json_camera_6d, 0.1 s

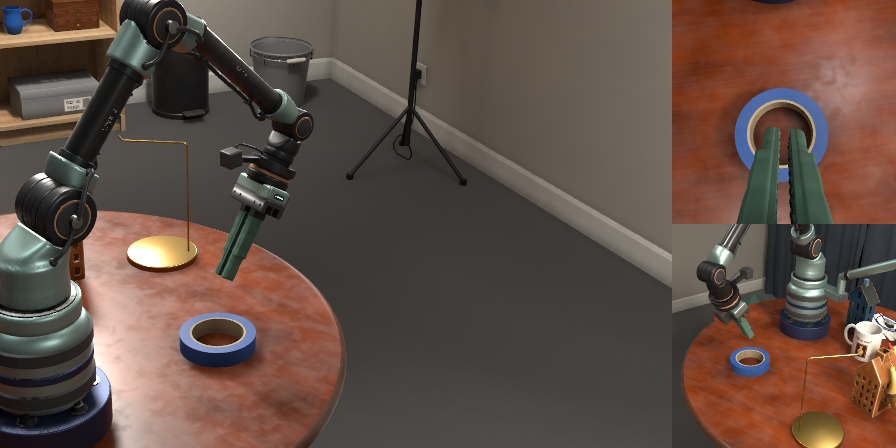R -158 66 1531, -41 91 4, -60 -30 74, 7. Camera 858, 5 -90 -44
{"arm": {"position": [-0.158, 0.066, 1.531], "rotation": [-0.685, -0.281, -0.673, -0.602, -0.302, 0.739], "gripper": 0.007}}

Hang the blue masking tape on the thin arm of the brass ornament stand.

{"arm": {"position": [-0.152, 0.081, 1.527], "rotation": [-0.648, -0.354, -0.674, -0.597, -0.313, 0.739], "gripper": 0.036}}
